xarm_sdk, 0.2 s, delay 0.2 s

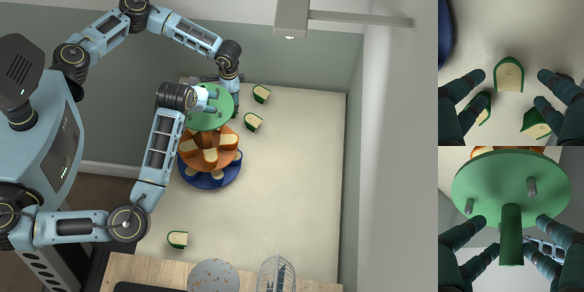R 428 223 363, 11 61 -79, -98 17 0, 55, tips 19 -36 131, 19 36 131, -19 20 129, -19 -19 129. L 465 443 81, 0 0 -100, -22 97 0, 58, tips 19 38 131, 19 -37 131, -19 -37 131, -19 37 131. Base. Camera 671 -664 1537, -12 53 -84, 99 16 -4
right.set_servo_cartesian([428.2, 222.8, 363.0, -179.9, 38.1, -99.9])
right.set_gripper_position(420)
right.move_thumb(19.0, -35.5, 130.7)
right.move_index(18.6, 35.9, 130.9)
right.move_middle(-18.6, 19.7, 128.8)
right.move_ring(-18.6, -19.1, 128.8)
left.set_servo_cartesian([465.0, 443.2, 81.1, 180.0, -0.1, -167.1])
left.set_gripper_position(444)
left.move_thumb(19.0, 37.6, 131.0)
left.move_index(18.6, -36.9, 130.8)
left.move_middle(-18.6, -36.9, 131.0)
left.move_ring(-18.6, 37.0, 131.3)
base.move(0.0, 0.0, 0.0)

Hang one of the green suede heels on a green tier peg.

right.set_servo_cartesian([429.4, 222.4, 330.3, -179.8, 38.4, -98.0])
right.set_gripper_position(421)
right.move_thumb(19.0, -35.7, 130.8)
right.move_index(18.6, 36.2, 130.9)
right.move_middle(-18.6, 4.3, 123.0)
right.move_ring(-18.6, -3.8, 123.0)
left.set_servo_cartesian([465.4, 439.8, 42.6, 180.0, -0.1, -167.2])
left.set_gripper_position(468)
left.move_thumb(19.0, 39.3, 131.0)
left.move_index(18.6, -39.0, 130.8)
left.move_middle(-18.6, -39.0, 131.0)
left.move_ring(-18.6, 39.1, 131.3)
base.move(-0.1, 0.1, 0.0)
